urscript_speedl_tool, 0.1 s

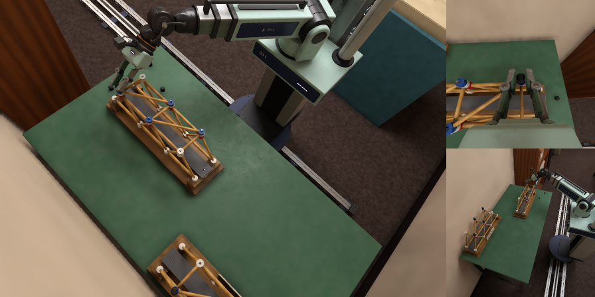R -227 777 519, -56 59 -58, -72 0 69, 17. Base. Camera 1012, 12 92 38, 99 -12 0

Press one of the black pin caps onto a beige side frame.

speedl(in_tool([-0.014, 0.000, 0.011, 0.00, 0.00, 0.00]), a=5)
rq_move(255)
set_base([0.000, 0.000, 0.00])
